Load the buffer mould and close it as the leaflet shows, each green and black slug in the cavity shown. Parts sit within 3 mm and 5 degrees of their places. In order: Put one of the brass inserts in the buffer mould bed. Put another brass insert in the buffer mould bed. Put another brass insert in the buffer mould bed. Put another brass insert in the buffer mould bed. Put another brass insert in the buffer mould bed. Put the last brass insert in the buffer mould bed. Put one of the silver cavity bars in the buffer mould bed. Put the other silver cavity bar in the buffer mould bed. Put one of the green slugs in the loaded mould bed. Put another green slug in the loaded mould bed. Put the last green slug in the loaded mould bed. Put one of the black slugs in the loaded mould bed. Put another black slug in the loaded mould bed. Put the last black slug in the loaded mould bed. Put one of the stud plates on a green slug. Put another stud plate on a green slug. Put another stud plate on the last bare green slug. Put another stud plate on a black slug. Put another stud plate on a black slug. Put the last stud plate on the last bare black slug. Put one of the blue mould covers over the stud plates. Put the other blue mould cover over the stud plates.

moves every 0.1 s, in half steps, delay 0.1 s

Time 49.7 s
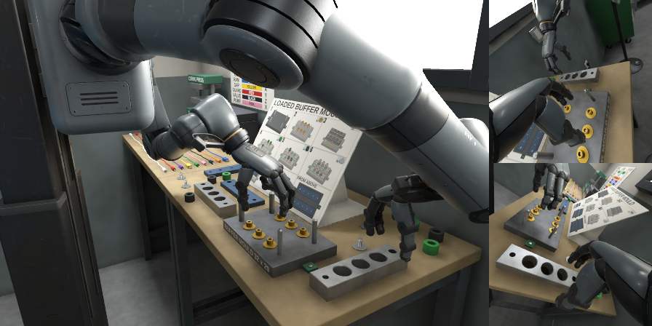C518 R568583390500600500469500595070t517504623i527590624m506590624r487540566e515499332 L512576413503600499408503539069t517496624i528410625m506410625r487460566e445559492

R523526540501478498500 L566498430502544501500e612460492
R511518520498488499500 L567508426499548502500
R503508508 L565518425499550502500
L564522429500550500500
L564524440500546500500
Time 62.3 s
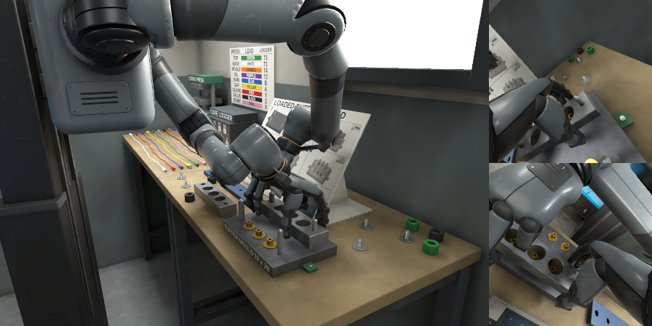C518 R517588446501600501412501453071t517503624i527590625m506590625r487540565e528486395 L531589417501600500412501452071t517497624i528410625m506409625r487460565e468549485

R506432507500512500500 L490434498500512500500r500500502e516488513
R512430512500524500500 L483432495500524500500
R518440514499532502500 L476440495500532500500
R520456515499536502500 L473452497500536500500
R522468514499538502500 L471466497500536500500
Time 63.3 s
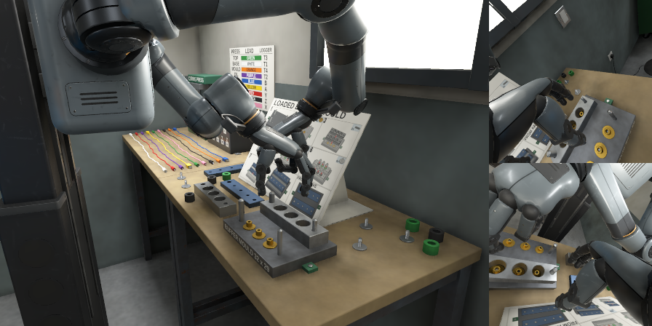C518 R527566451501600500400501508071t517503624i527590625m506590625r487540566e530476382 L518568417501600500400501507071t517497624i527410625m506410625r487460567e470544503

R523488503500538500500 L471488507500538500500
R522490500500536500500 L470490509500538500500
R520490499500536500500 L471490512500536500500
R520492498500536500500 L472490515500536500500
R521492496500536500500 L473492517500536500500
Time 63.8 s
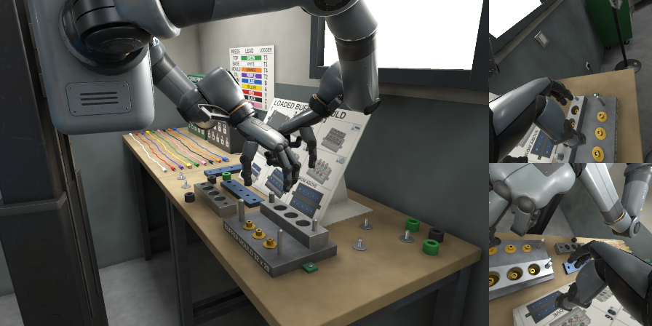C518 R532564451501600499409501542071t517503624i527590625m506590625r487540566e530474374 L510565420501600500409501541071t517497624i527410625m506410625r487460567e467540515

R518494494500536500500 L473494519500536500500
R518494494500538500500 L474494522500536500500
R516494493500538500500 L476494522500538500500e487462553
R516494493500536500500 L477492525500538500500
R516494492500536500500 L480492528500536500500e477470545
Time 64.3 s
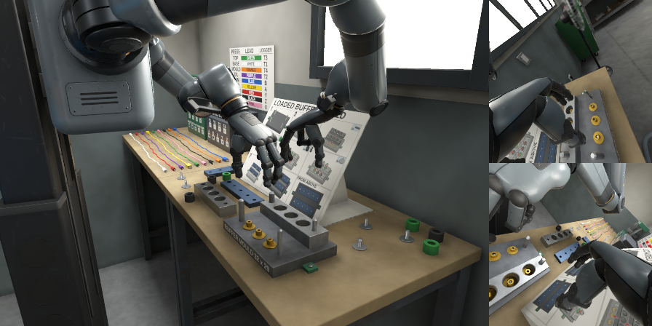C518 R537562450501600499429501570071t517503624i527590625m506590625r487540566e529472366 L503563425501600499428501570071t517497624i527410625m506410625r487460567e463532529

R512494492500534500500 L481494525500534500500e445526512
R508494492500528500500 L485496522502528501500e402598455
R507496494500522500500 L488496523502522501500e384622415
R507496494500522500500 L491498527502520501500e392602399
R506496496500528500500 L491500533503526499500e405580389
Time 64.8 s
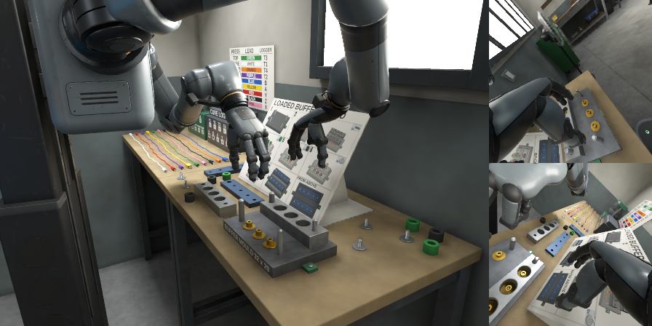C518 R539561448500600499449501586071t517503624i527590625m506590625r487540566e527469360 L499561432500600498449501586070t517497624i527410625m506410625r487460567e440551518

R507496494500534500500 L489500541503532499500e424558391
R505496493500536500500 L488498545502536501500e453534416
R504496495500536500500 L488498545502538501500e482514454
R503496499500536500500 L491498548504538502500e503502493
R502498501500538500500 L494498552502538501500e513494521
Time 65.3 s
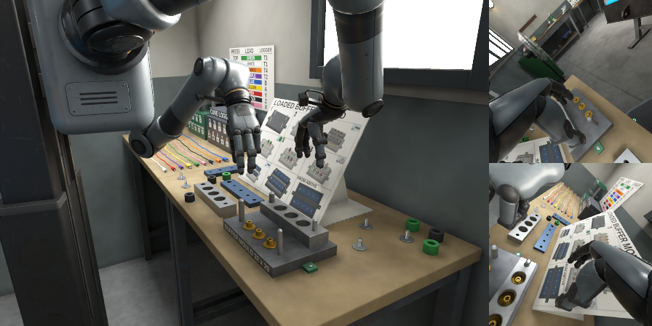C518 R541560447500600499480501598071t517503624i527590625m506590625r487540566e525464356 L496561443500600499480501598070t517497624i527410625m506410625r487460567e428560501

R500498504500538500500 L497496555503536499500e520482551
R496498509500536500500 L495496559503536499500e523470576
R493500517501536498500 L497498564502536501500e522460587
R491502522501536498500 L499500571500538500500e517450589
R488502530500536500500 L502502579500538500500e512442587
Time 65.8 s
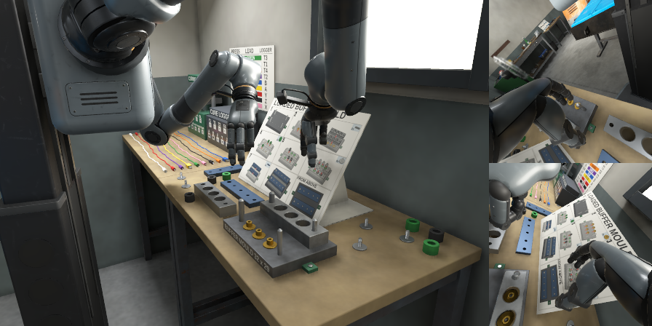C518 R540560450500600500515500599071t517503624i527590625m506590625r487540566e523456361 L496560460501600500515500599070t517497624i527410625m506410625r487460567e433551520

R485504535500536500500 L502504583500536500500e509436584
R479508539498536499500 L500508584500536500500e505430578
R474510541498536499500 L497510585502536501500e501428570
R466512540500538500500e481470592 L495512585502538501500e501426561
R460516540500538500500e481482587 L492516583500538500500e497424555
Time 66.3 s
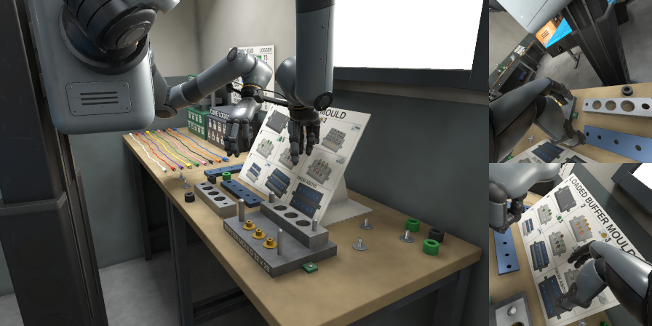C518 R534562461499600499548501588071t517503624i527590625m506590625r487540566e520446383 L495563483500600500547500588070t517497624i527410625m506410625r487460567e434532540

R451522540501536498500e481494587 L484520580500536500500e491424548
R439528542501536498500e485510583 L479526578502536501500e489428541
R430534544501536498500e496534572 L472534577503538499500e485440531
R424540542498536499500e502552568 L469540576503538499500e480460518
R429548536498530499500e509568558 L471546564502532501500e484466513
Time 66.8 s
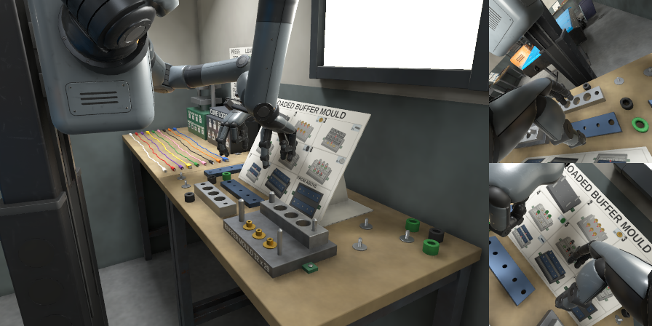C518 R518570472499600500575501566071t517503624i527590625m506590625r487540566e517451404 L489570504500600500574500567070t517497624i527410625m506410625r487460567e430516550

R443550528500524500500e508570549 L478550547502524501500e492476510
R467540517500514500500 L489542528501514498500
R486526507501506498500 L495528511500506500500
R495514502 L497514503
hold
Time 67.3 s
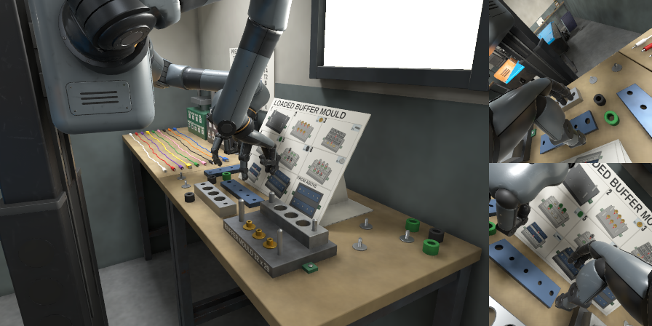C518 R510579477500600499582500557071t517503624i527590625m506590625r487540566e518463412 L486580511500600499582501557070t517497624i527410625m506410625r487460567e429514551

hold
hold
B496500498
B484500492
B468500484
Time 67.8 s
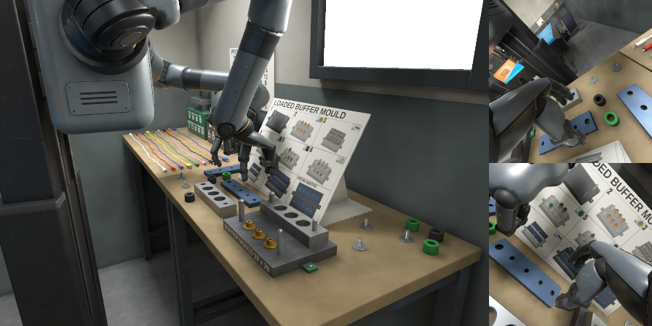C518 R508580476500600499582501557071t517503624i527590625m506590625r487540566e515463411 L485580511499600500582501557070t517497624i527410625m506410625r487460567e427514550

L493496495501502498500 B455501477
B448501474
B449501475
B458501480
B473501486
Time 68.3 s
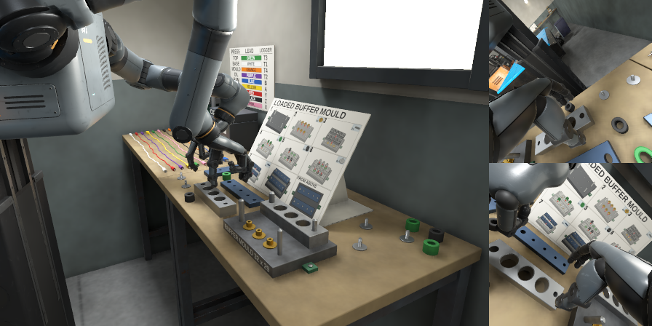C518 R486579462501600500587499549071t517503624i527590625m506590625r487540566e490463397 L466579499501600500587500549070t517497624i527410625m506410625r487460567e414514544

L509504504 B489500495
hold
hold
L500500500
hold
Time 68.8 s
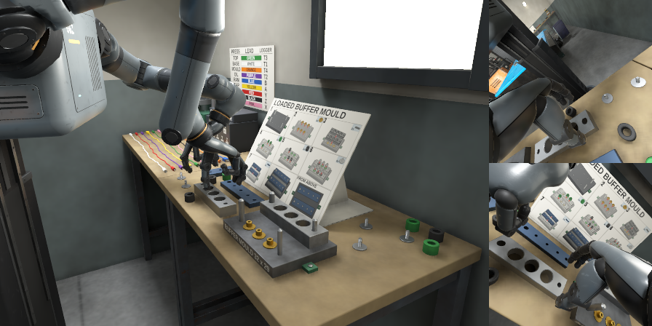C518 R486580461500600499587500548071t517503624i527590625m506590625r487540566e487463396 L466580498500600500588500548070t517497624i527410625m506410625r487460567e412514543

hold
hold
hold
hold
hold
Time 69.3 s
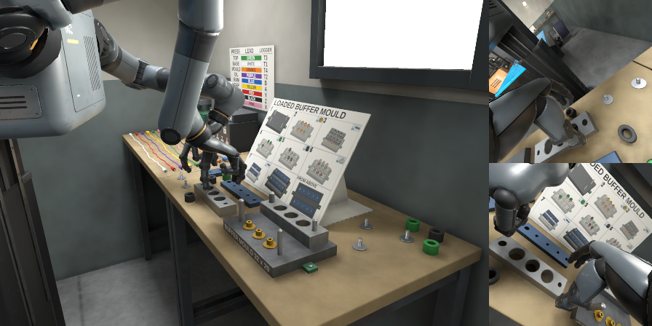C518 R485579461500600499587500549071t517503624i527590625m506590625r487540566e487463396 L465580498500600500588500548070t517497624i527410625m506410625r487460567e412514543

R498492499 L498492499
R499486497 L498486499
R499486497 L500488500
R501494498
R499514497 L500514500
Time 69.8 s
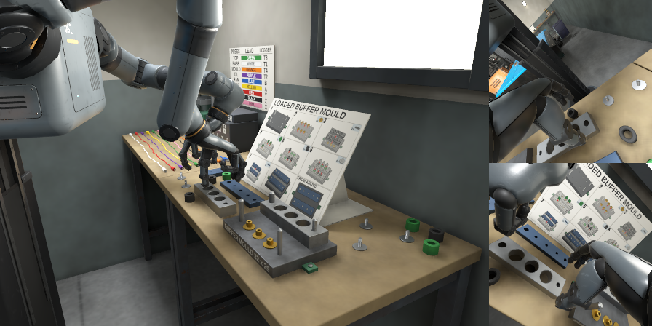C518 R485577461500600500587500548071t517503624i527590625m506590625r487540566e487461395 L465577498500600500588500548070t517497624i527410625m506410625r487460567e412513543

R498532495e512536498 L500532500
R498544495e520558489 L501546498
R500548494 L501548498
R499538493502502501500 L501538498
R498524495e511532489 L498524499
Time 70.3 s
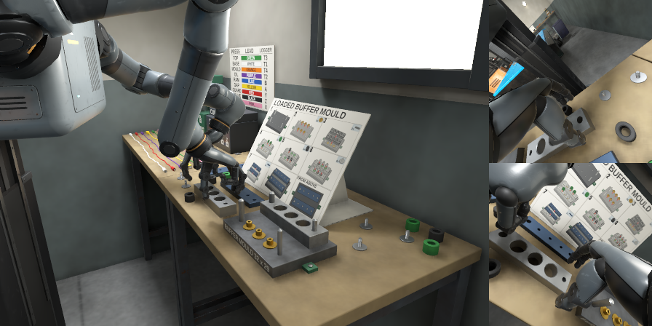C518 R485587459500600500588500548071t517503624i527590625m506590625r487540566e490472394 L465588498500600500588500548070t517497624i527410625m506410625r487460567e412518541

R496512498e509520489 L497512501
hold
R500500500
hold
R502500501t500503500i500498500m500497500 L500500500t500498500m500503500
R507508505t500505500i500496500m500495500 L501510503t500496500i500503500m500505500
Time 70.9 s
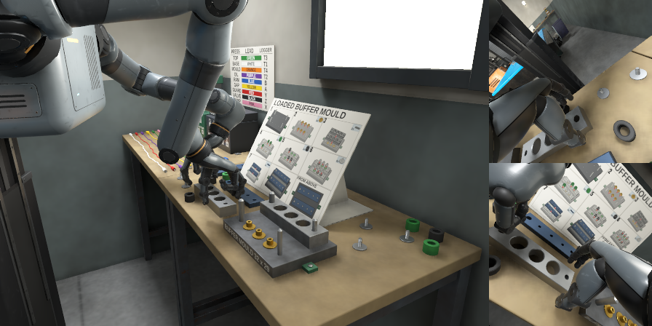C518 R485589459500600500588500548071t517503624i527590625m506590625r487540566e491475392 L465590498500600500588500548070t517497624i527410625m506410625r487460567e412518541

R510518506500502500500i500496500m500495500e505528493 L500522504500502500500
R510528506t500504500i500496500m500495500e509550482 L500530504t500496500m500505500
R509532504500502500500t500504500i500495500m500495500e508558480 L501532503t500496500i500503500m500505500
R504528502t500504500m500495500e505548487 L501526503t500496500m500505500
R500520500t500504500i500495500m500495500e503530488 L500518500t500496500i500503500m500506500
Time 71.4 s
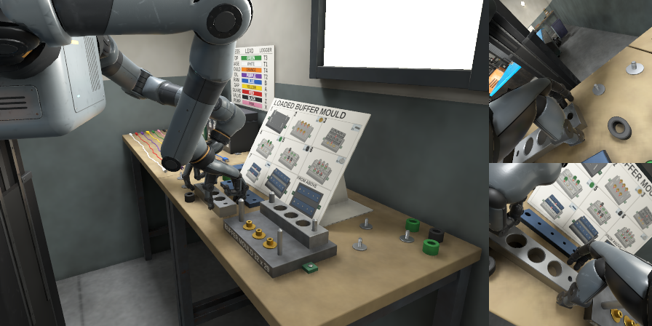C518 R487595461500600500588500547057t517509624i527583625m506582625r487540566e493486389 L465596499500600500588500547059t517491624i527414625m506418625r487460567e413521540

Rt500504500i500495500m500495500e501520492 L498508499t500496500i500503500m500506500
Rt500504500i500495500m500495500 Lt500496500i500503500m500502500
Rt500504500i500495500m500495500 L500502500t500496500i500503500m500500499
Rt500499500i500498500m500500499 Lt500496500i500504500
Rt501510499i500495499m500495498r500500499 Lt500496500i500505500
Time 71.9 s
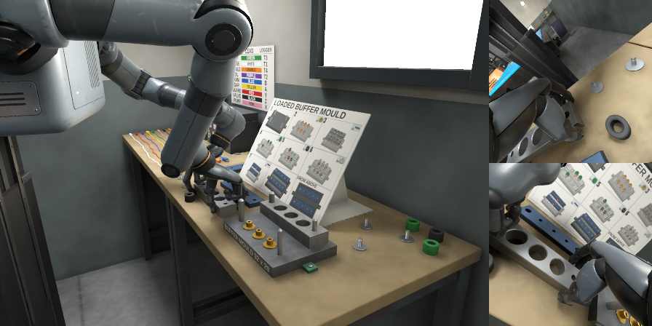C518 R487597461500600500588500547048t517513624i526577625m506577625r487540566e493489388 L465598499500600500588500547050t517486624i527419625m506421625r487460567e413521539

Rt501522496i499490498m500490497r500500497 Lt500496500i500505500
Rt502531493i499486497m500485496 Lt500500499i500501500
Ri499486497r500500497 Lt501489498i500505499m500506499r500500498
Rt503530493i499484497m500483496r500500497 Lt502477496i499511498m500511498r500500497
Rm500484496r500500497 Lt502470493i499515497m500515496
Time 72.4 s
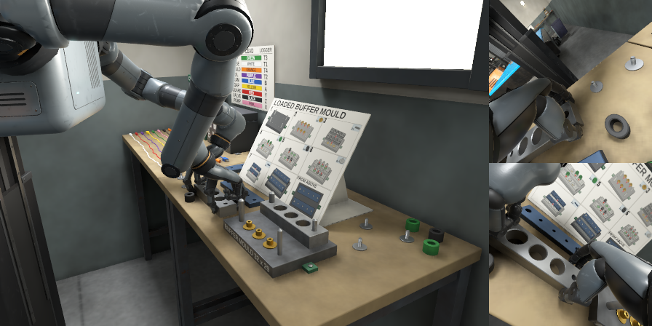C518 R487597461500600500588500547044t517516623i526576624m506576624r487540563e493489388 L465598499500600500588500547046t517484623i526421625m506421624r487459566e413521539

Rr500500497 Lr500500497
Rr500500497 L500498500t503470492i499516497m500516496r500500497
R500494500 L500492500r500500497
R500488500 L500486500r500500497
R500482500r500501498 L498482499
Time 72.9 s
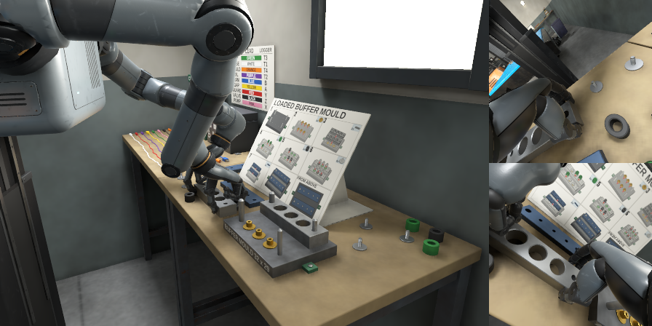C518 R487597461500600500588500547044t517515624i526576624m506576625r487540559e493488388 L465598499500600500588500547044t517483623i526422625m506422625r487459561e413521539

R500476500 L498476499r500499497
R499472497 L499474497
R499462497r500502499e501472498 L499464497e500494504
R503450497e502460494 L503452497r500499498e501488509
R511440494e502452486 L511440494e509482510
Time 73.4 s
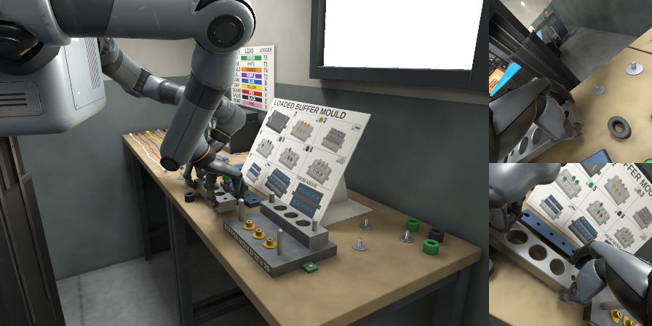C518 R487591461500600500588500547044t517515624i526576625m506576625r487542557e494482386 L465592499500600500588500547044t517483623i526422625m506422625r487458558e413519541

R531432487e503444471 L530432486e527486503
R550430478e502438458 L547430476e548484498
R567440469e501446451 L565442468e569486490
R578456463e500458448 L576456462e580488483
R579468455e499466445 L580466453e586492475
